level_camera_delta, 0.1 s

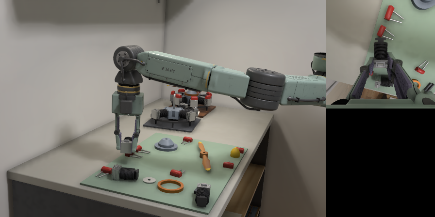R -86 373 1078, 0 100 0, 100 0 -4, 31. Base. Camera 442, 1 24 97, 100 -5 0

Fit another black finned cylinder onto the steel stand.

R519486553500500500488 B500500500
